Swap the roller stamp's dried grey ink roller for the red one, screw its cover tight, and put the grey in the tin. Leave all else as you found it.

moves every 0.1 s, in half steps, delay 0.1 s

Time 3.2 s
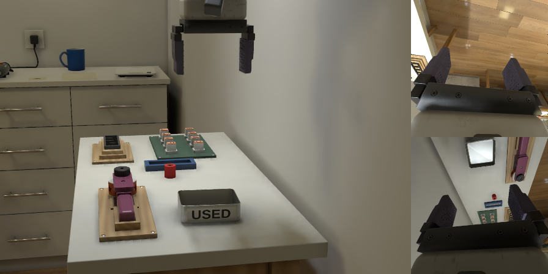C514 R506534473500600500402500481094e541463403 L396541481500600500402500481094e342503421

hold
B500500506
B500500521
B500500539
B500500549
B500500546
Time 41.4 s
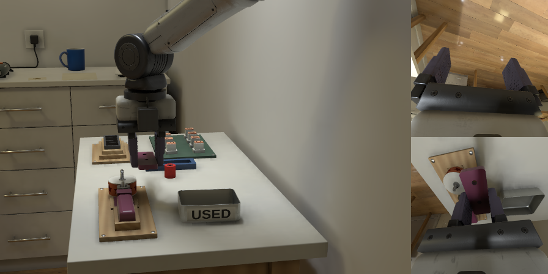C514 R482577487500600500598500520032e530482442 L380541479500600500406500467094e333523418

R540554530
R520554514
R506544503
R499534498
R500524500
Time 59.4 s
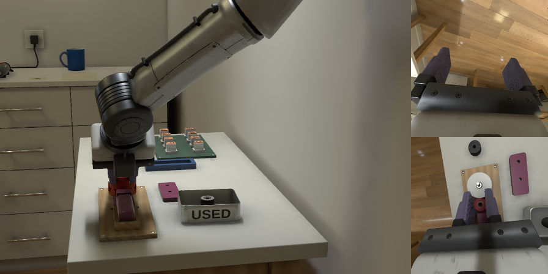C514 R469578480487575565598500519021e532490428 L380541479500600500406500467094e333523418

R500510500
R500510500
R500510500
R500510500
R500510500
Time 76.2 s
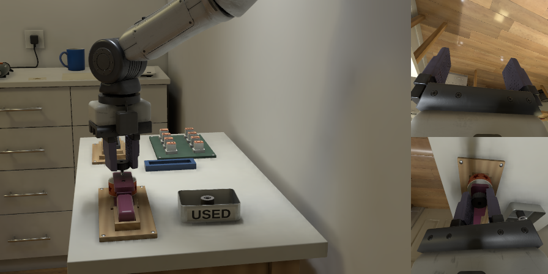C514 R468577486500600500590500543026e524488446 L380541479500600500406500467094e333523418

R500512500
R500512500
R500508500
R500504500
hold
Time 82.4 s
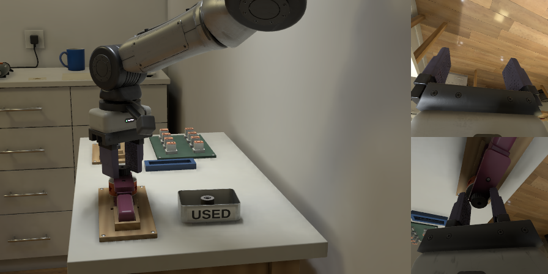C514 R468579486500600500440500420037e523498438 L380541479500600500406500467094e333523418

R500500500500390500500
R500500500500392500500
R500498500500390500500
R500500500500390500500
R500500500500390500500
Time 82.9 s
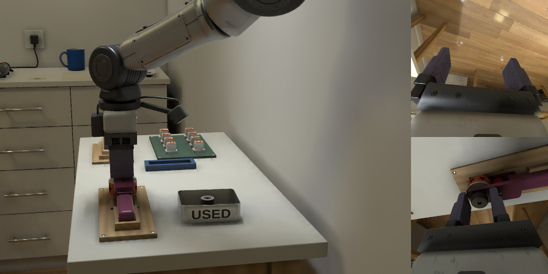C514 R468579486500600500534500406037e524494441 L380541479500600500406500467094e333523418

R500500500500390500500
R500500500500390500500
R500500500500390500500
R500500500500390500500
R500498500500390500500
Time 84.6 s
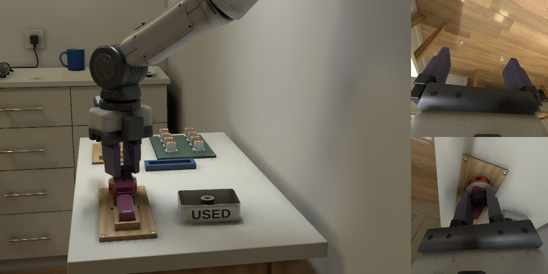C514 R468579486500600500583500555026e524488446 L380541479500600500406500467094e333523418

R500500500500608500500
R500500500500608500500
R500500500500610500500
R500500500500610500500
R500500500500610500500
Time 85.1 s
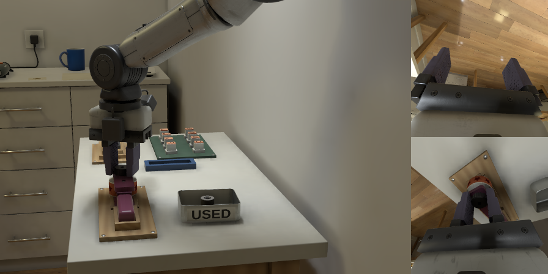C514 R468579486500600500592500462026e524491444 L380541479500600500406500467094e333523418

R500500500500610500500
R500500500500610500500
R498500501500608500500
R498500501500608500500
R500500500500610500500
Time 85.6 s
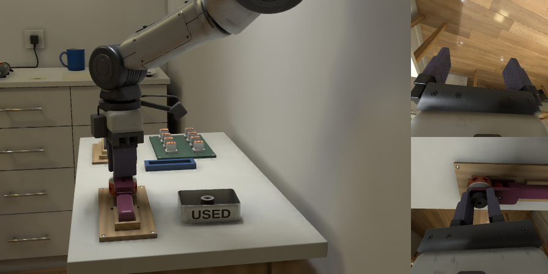C514 R468579486500600500520500402026e524495440 L380541479500600500406500467094e333523418

R500500500501610502500
R500500500500610500500
R498500501500610500500
R498500501500610500500
R500500500501610502500
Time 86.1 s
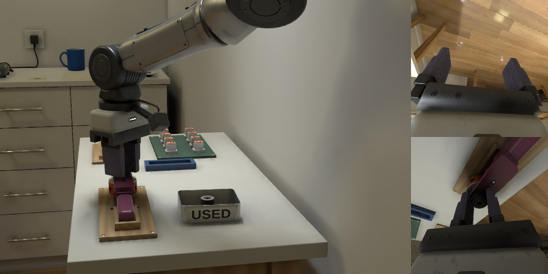C514 R468579486500600500437500422026e523499437 L380541479500600500406500467094e333523418

R500500500501610502500
R500500500500608500500e496518484
R500500500500610500500
R500500500500610500500
R500500500500610500500
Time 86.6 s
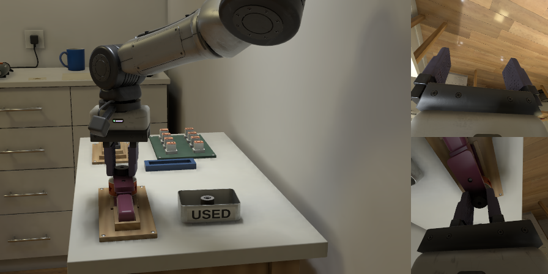C514 R468579486500600500402500519026e521505431 L380541479500600500406500467094e333523418

R498500501500608500500
R498500501500610500500
R500500500500610500500
R500500500500608500500
R500500500500608500500
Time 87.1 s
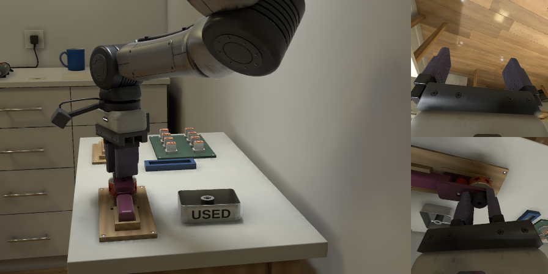C514 R468579486500600500461500592026e517514424 L380541479500600500406500467094e333523418

R500500500500610500500
R500500500500610500500
R498500501500604500510e463538471
R498500501502582499500
R500500500502554499500
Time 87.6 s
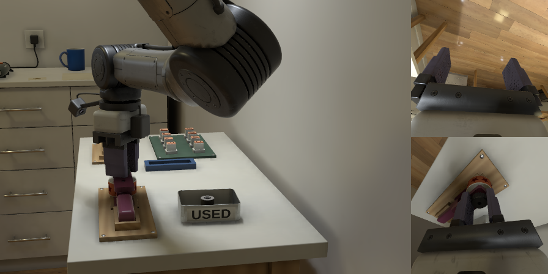C514 R468579486500600500549500587029e508524416 L380541479500600500406500467094e333523418

R500500500500526500500
hold
hold
hold
hold
hold
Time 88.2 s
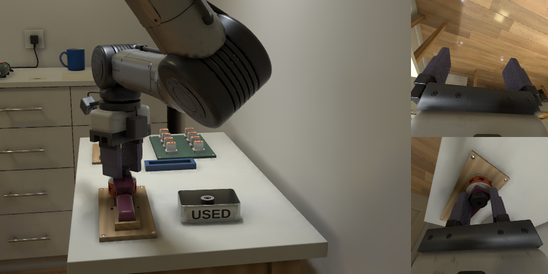C514 R468579486500600500559500581036e506526415 L380541479500600500406500467094e333523418

R500500500500456500500
R500500500500412500500
R503500501500392500500
R501500502500392500500e542452538
R500500500500392500500
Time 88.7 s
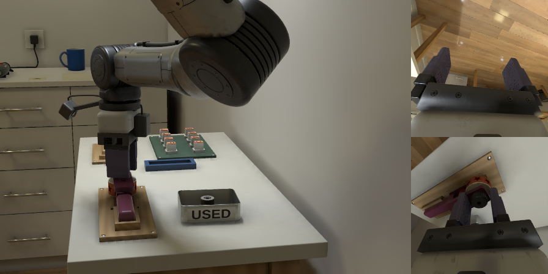C514 R468580486500600500494500600036e514518421 L380541479500600500406500467094e333523418

R500498500500390500500
R500498500500390500500
R500500500500390500500
R500500500500392500500
R500500500498392501500
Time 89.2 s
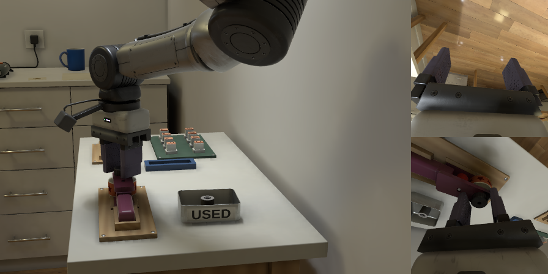C514 R468579486500600500414500550036e520508429 L380541479500600500406500467094e333523418

R500500500500390500500
R500500500500390500500
R500500500500390500500
R500500500500392500500
R500500500500392500500
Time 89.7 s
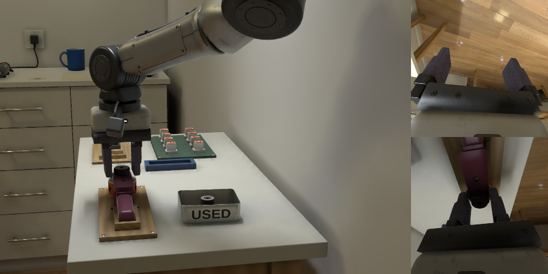C514 R468579486500600500410500456036e523501435 L380541479500600500406500467094e333523418

R500500500500390500500
R500498500500390500500
R500498500500390500500
R500500500499390498500
R500502500499390498500
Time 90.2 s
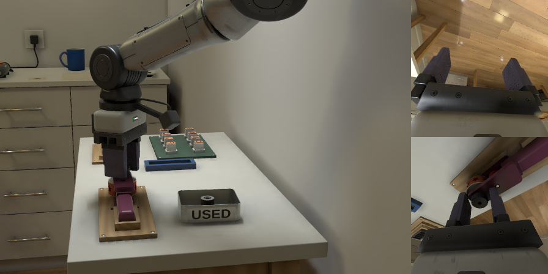C514 R468579486500600500487500401036e523496440 L380541479500600500406500467094e333523418

R500500500500392500500
R500498500500392500500
R500500500500390500500
R500500500500390500500
R500500500500390500500
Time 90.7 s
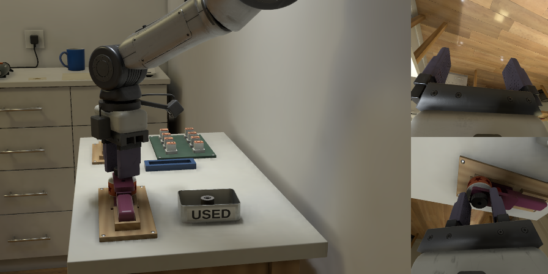C514 R468579486500600500568500427036e524493442 L380541479500600500406500467094e333523418

R500500500500390500500
R500500500500390500500
R500500500500392500500
R500500500500390500500
R500500500500394500485
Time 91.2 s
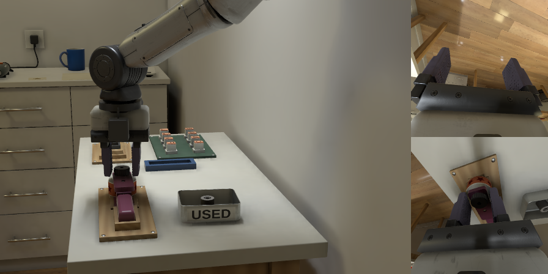C514 R468579486500600500597500526036e523489446 L380541479500600500406500467094e333523418

R500500500500418500500
R500500500500448500500
R500500500500474500500
hold
hold
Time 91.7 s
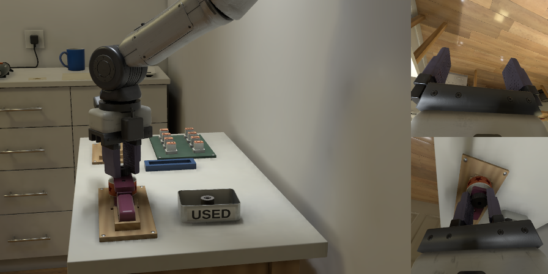C514 R468579486500600500577500564026e523488447 L380541479500600500406500467094e333523418

R500500500500500500492
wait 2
R500500500500544500500
R500500500500588500500
R500500500500610500500
R500500500500610500500
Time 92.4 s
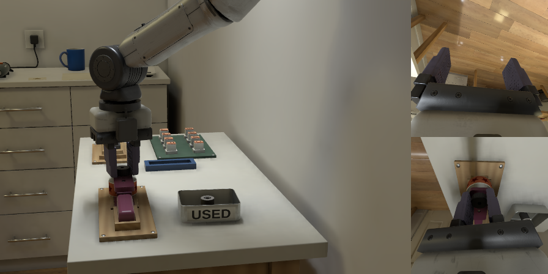C514 R468579486500600500598500520026e524490446 L380541479500600500406500467094e333523418

R500500500500610500500
R500500500500610500500
R500500500500610500500
R500500500500610500500
R500500500501610502500
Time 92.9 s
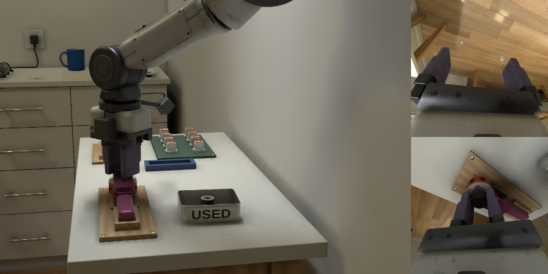C514 R468579486500600500571500429026e524493443 L380541479500600500406500467094e333523418

R498500501501610502500
R498500501500610500500
R498500501500612500500
R500500500500612500500
R500500500500610500500
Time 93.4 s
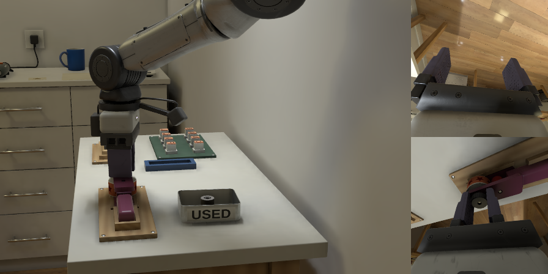C514 R468579486500600500479500402026e523497439 L380541479500600500406500467094e333523418

R500500500500610500500
R500500500500610500500
R500500500502610499500
R500500500502610499500e496516484
R500500500500610500500
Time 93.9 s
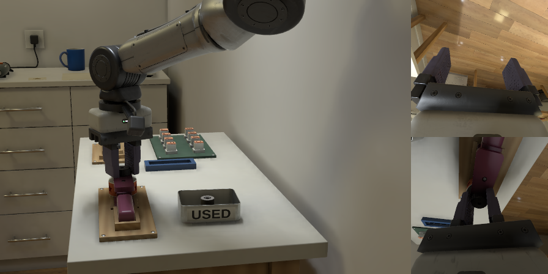C514 R468579486500600500407500463026e522501435 L380541479500600500406500467094e333523418

R501500502501610502500
R500500500501610502500
R498500501500612500500
R498500501500610500500
R500500500500606500510
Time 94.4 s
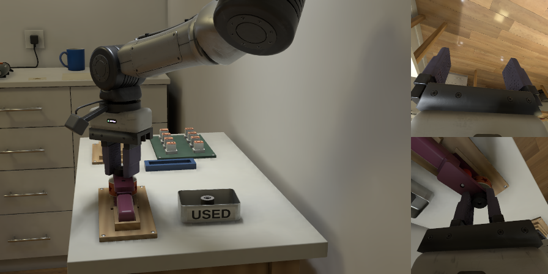C514 R468580486500600500418500558026e520508429 L380541479500600500406500467094e333523418

R500500500500582500507
R500500500500554500500
R500500500500526500500
hold
R500500500
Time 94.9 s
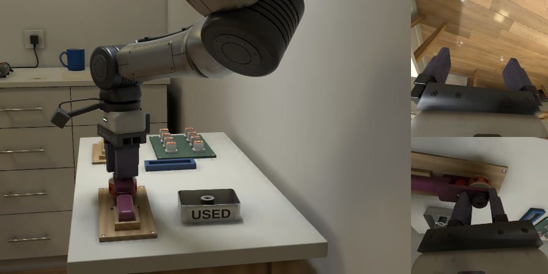C514 R468580486500600500450500587033e518512425 L380541479500600500406500467094e333523418

hold
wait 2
R500500500500456500500
R500500500500412500500
R501498502500390500500
R500500500500388500500
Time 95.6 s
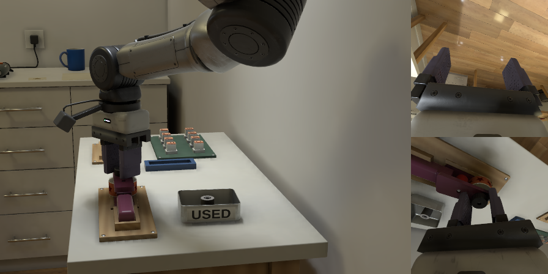C514 R468579486500600500415500553033e520508429 L380541479500600500406500467094e333523418

R500500500500388500500
R500500500500388500500
R501500502500388500500
R500500500500388500500
R500500500500388500500
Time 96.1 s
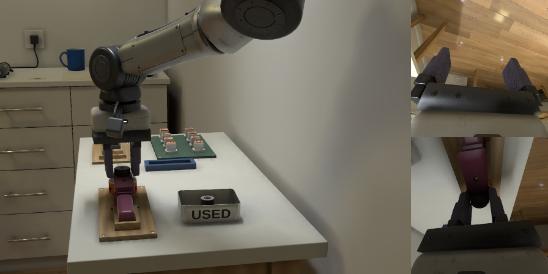C514 R468580486500600500410500456033e522501435 L380541479500600500406500467094e333523418

R500500500500388500500
R500500500500388500500
R500498500500390500500
R500498500500388500500
R500500500500388500500
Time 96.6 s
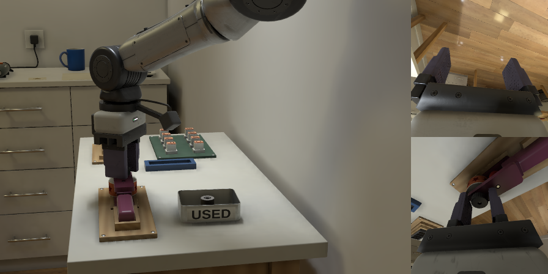C514 R468579487500600500488500401033e523496440 L380541479500600500406500467094e333523418

R500500500500388500500
R500500500500388500500
R500500500499388498500
R500500500500396500500
R500500500500434500500
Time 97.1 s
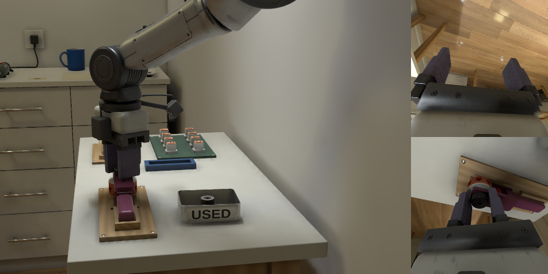C514 R468580486500600500576500435033e523492443 L380541479500600500406500467094e333523418

R500500500500474500500
hold
hold
R501502502
R502502503
R501504502
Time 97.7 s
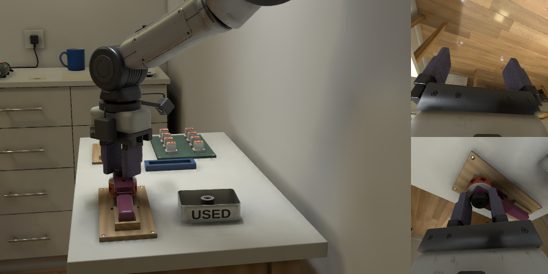C514 R468580487500600500583500445033e523492444 L380541479500600500406500467094e333523418

R499504498
R497504495
R496504493
R499500494
R501498497
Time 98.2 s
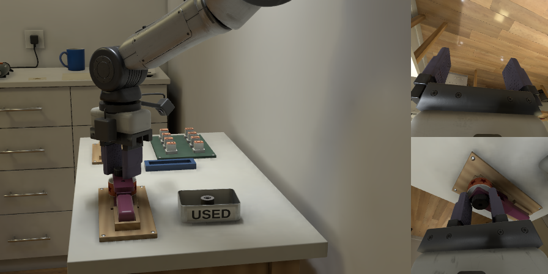C514 R467580486500600500583500445033e523492443 L380541479500600500406500467094e333523418

hold
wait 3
R499500498
hold
R498500497
hold
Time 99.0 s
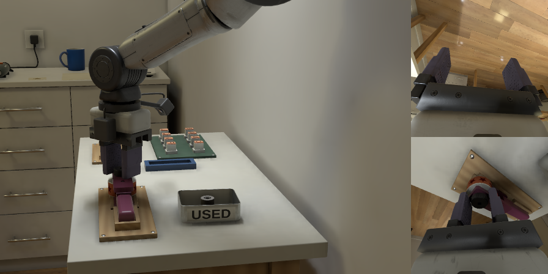C514 R467580486500600500583500444033e523492443 L380541479500600500406500467094e333523418

hold
hold
R501500502500500500467
hold
hold
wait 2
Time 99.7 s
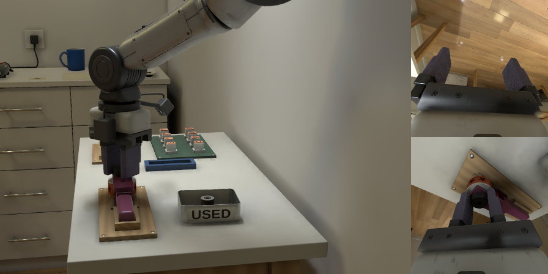C514 R467580486500600500583500444027e523492443 L380541479500600500406500467094e333523418

hold
R499500498500524500500
R499500498500566500500
R500500500500600500500
R500500500500612500500
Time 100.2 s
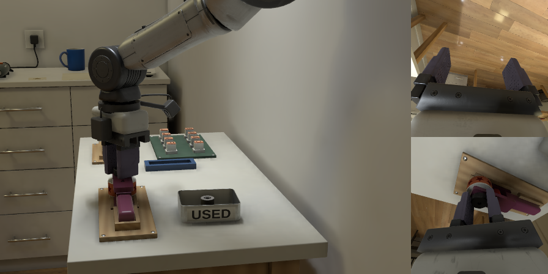C514 R467580486500600500555500416026e523493442 L380541479500600500406500467094e333523418

R500500500500614500500
R499500498500614500500
R499500498500614500500
R499500498500612500500
R499500498500612500500
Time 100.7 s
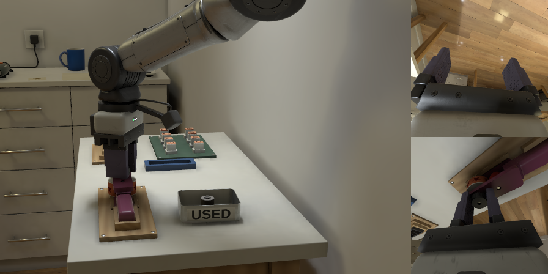C514 R467580486500600500458500409026e523497438 L380541479500600500406500467094e333523418

R499500498500614500500
R499500498500614500500
R499500498501614502500
R499500498499590503500e498514488
R499502498498548501500
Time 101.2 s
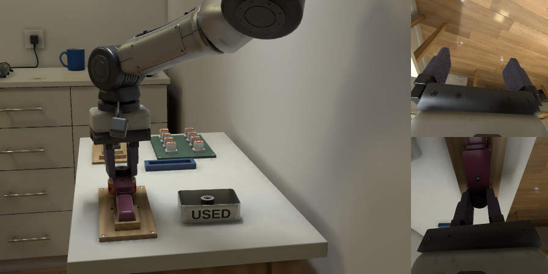C514 R467580486500600500402500482026e522503433 L380541479500600500406500467094e333523418

hold
R499500498
hold
R499500498500518500500
R499500498500554500500
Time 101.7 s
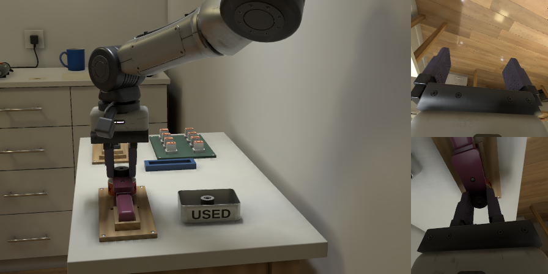C514 R467580486500600500400500493026e522503433 L380541479500600500406500467094e333523418

R499500498500580500500
R499500498501590502500
R497500499501592502500
R498500501500592500500
R498500501500582500500
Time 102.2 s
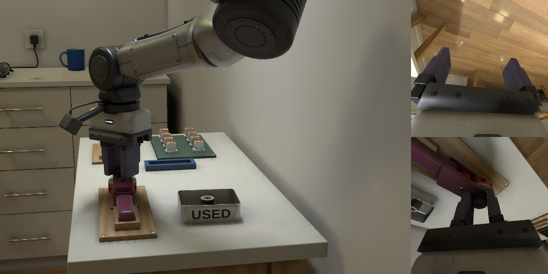C514 R468580486500600500423500564026e520509428 L380541479500600500406500467094e333523418

R498500501501564502500
R498500501501540502500
R498500501500520500500
hold
hold
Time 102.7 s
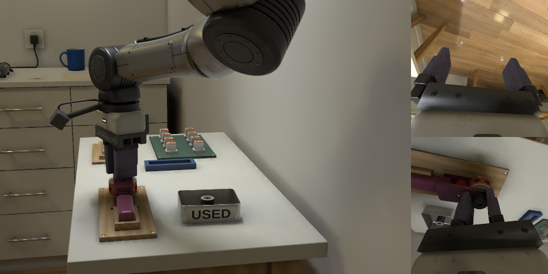C514 R467580486500600500446500584026e518512425 L380541479500600500406500467094e333523418

R500500500500502500517
hold
hold
hold
hold
hold
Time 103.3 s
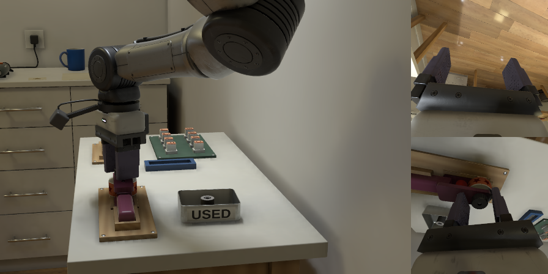C514 R467580486500600500447500585043e518512425 L380541479500600500406500467094e333523418

R500498500
R500486500
R500468500500500500518
R500450500
R500438500
R500436500e522468510
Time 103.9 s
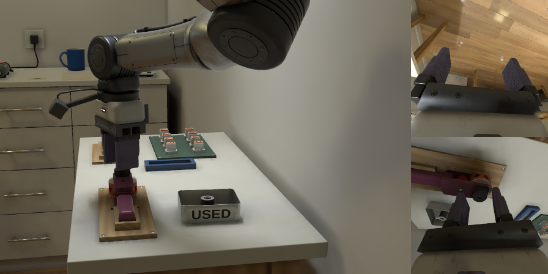C514 R467572486500600500447500585049e521508426 L380541479500600500406500467094e333523418

R500444500e520470511
R500460500
R500476500
R500490500
hold
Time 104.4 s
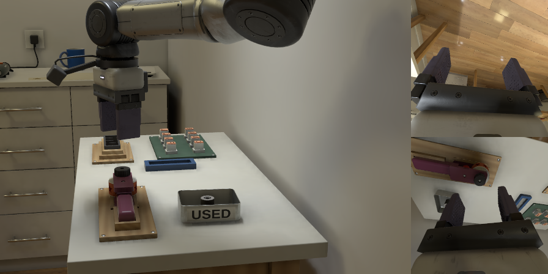C514 R467561486500600500447500585061e524504428 L380541479500600500406500467094e333523418

hold
hold
hold
hold
hold
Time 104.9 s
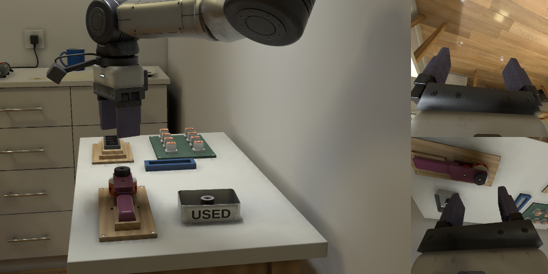C514 R467561486500600500447500585061e524504428 L380541479500600500406500467094e333523418

hold
hold
hold
hold
hold
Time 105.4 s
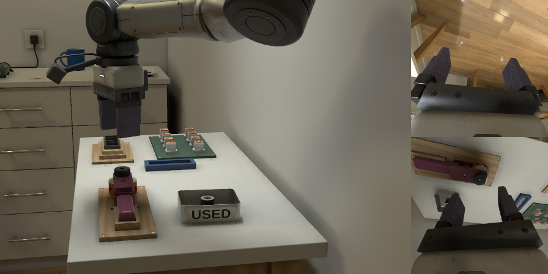C514 R467561486500600500447500585061e524504428 L380541479500600500406500467094e333523418

done
